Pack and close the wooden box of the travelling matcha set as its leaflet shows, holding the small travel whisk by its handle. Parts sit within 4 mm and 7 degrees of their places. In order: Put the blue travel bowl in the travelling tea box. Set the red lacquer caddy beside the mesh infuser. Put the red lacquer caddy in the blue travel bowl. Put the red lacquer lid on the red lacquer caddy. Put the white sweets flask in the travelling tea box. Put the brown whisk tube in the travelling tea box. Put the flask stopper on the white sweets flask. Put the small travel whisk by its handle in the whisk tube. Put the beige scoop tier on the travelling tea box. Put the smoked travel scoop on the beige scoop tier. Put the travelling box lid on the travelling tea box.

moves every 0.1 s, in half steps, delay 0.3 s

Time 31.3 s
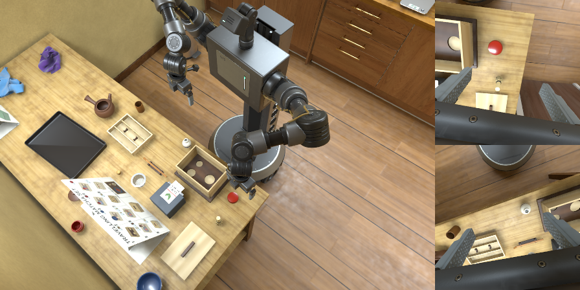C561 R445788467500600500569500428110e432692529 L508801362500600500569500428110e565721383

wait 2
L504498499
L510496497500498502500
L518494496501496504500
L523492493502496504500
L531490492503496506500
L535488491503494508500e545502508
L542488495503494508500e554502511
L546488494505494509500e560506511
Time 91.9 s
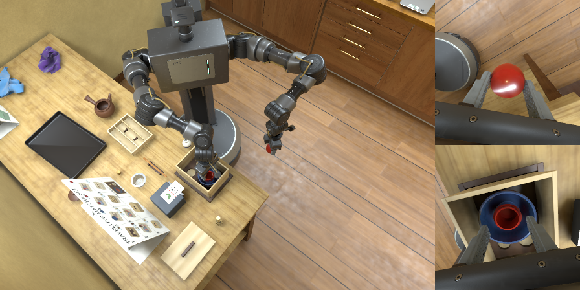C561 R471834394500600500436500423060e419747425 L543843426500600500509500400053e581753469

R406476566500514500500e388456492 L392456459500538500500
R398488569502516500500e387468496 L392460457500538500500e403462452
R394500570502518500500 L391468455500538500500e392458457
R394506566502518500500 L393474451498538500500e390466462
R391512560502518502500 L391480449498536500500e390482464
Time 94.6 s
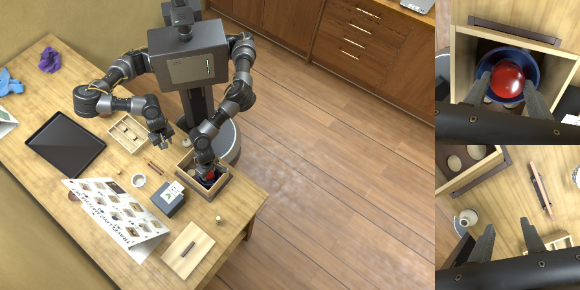C561 R421829426500600499418500442042e364737427 L472844394500600500436500423053e509753441

L500510502
L500508502
L500506502
hold
hold
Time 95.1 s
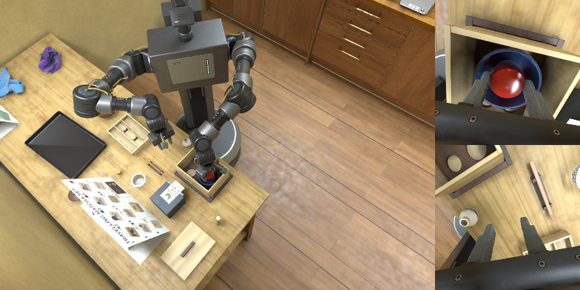C561 R421829426500600500418500442042e364737427 L472846394500600500436500423053e509755440

L500500500 B500500500
hold
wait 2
L500500500500500500510
L500500500500500500508
hold
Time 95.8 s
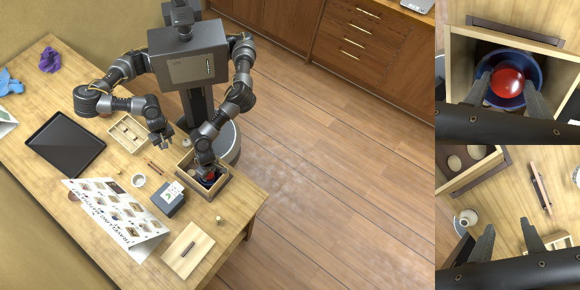C561 R421829426500600500418500442042e364737427 L472846394500600500436500423053e509755440

hold
R504500503 L500494500
R514502512 L500480500
R532502526 L500458500498500498500
R556504545500502500500 L500432502
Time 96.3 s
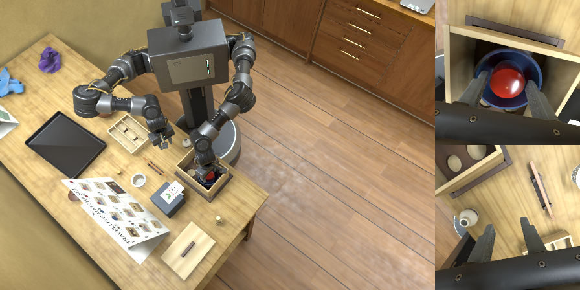C561 R421829426500600500418500442042e364737427 L472846394500600500436500423061e509755440

R576508557 L511416505
R581518564 L536418512
R572528557 L563432520
R549544540e573524489 L590446527
R525548523 L607460529
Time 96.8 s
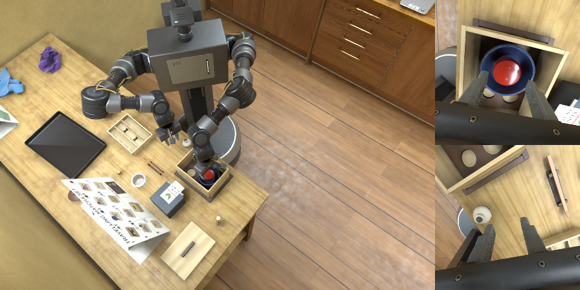C561 R432830435500600499418500443042e380737424 L473832395501600499436500423061e511744443

R507542509 L614470528
R502526504 L610478526502498500500e595472532
L596484526
R500504500 L576488525
L551494520
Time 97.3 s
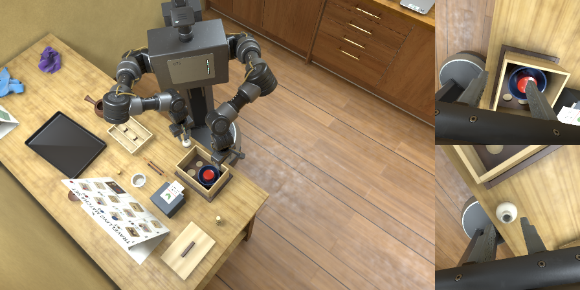C561 R441840442500600500418500443042e391743421 L496821401500600499436499423061e536735450

L530496512
hold
hold
hold
R500508502
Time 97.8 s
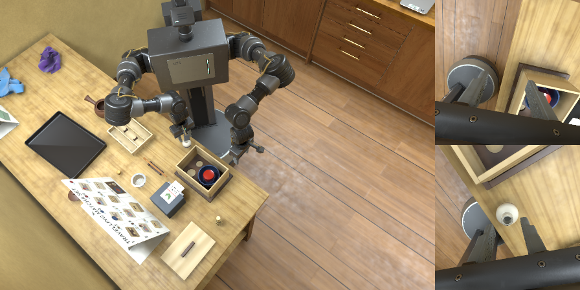C561 R441841442500600500418500443042e392744421 L511819405500600499437500422061e546733454

R500518502
R500530502
R502534500
R500530500
R500520500
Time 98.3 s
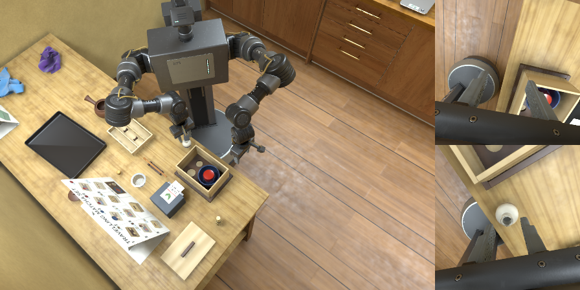C561 R441843443500600500418500443042e392746420 L511819405501600500437500422061e546733454

hold
hold
R500500500
R500500500502502500478
hold
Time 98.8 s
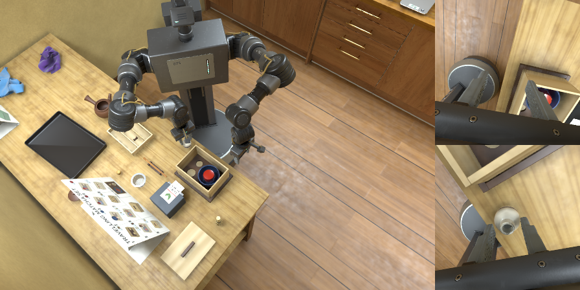C561 R441849443500600500418500443042e394750419 L511819405501600500437500422061e546733454

R500500500500500500500
hold
hold
hold
R500500500500500500496
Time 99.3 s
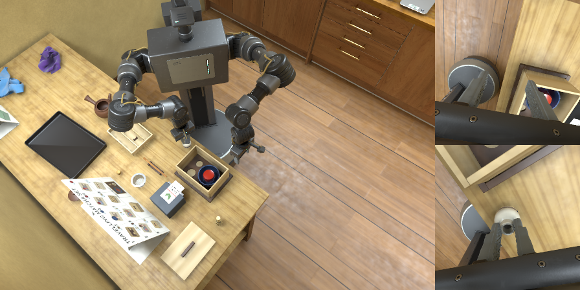C561 R441849443500600500418500443022e393750419 L511819405501600500437500422061e546733454

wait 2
R500484500
R500464500500502500500
R500430498500510500500
R499406492500520500500e471422528
R497390478500530500500e460414535
R497390462500536500500e454422538
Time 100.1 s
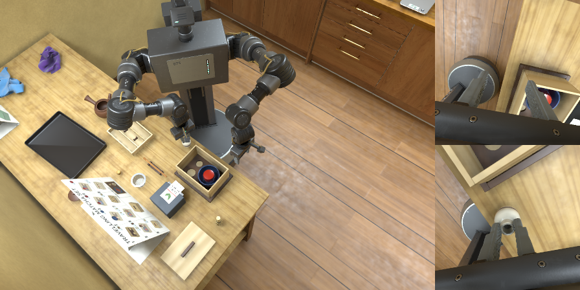C561 R441842442500600500416500445022e392745420 L511819405501600500437500422061e546733454

R503400441500542500500e464438533
R515414426500544500500
R540436416500546500500
R562462417500544502500
R575498428500538502500
